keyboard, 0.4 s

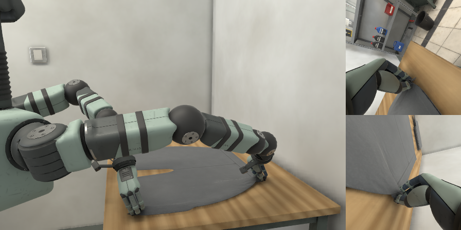R 292 404 897, 36 92 16, -20 -9 97, 0, tips 13 31 106, 19 45 105, 2 43 107, -10 38 102. L -110 405 693, 26 97 4, -19 1 98, 0, tips 10 -30 105, 18 -42 105, 3 -42 107, -10 -38 102. Base. Camera 419, 0 20 98, 100 1 0

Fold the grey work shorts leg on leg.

R> r2 w1 x1 L> r5
